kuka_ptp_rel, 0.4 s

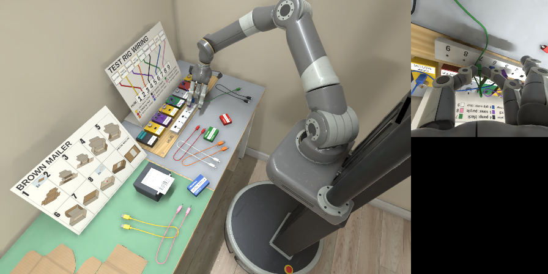R joints 37 60 37 85 -42 48 -130, 703 -92 867, 12 18 -98, -55 83 9, 5, tips 0 -16 175, 30 96 176, 0 13 177, -30 95 176. Torso joints 812. Base. Camera 64 595 1777, 37 -44 -82, -76 -65 0

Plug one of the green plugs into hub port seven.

PTP_REL {A1 -0.19, A2 0.85, A3 -0.34, A4 -0.32, A5 -0.16, A6 -0.57, A7 0.14}
GRIP(0.0)
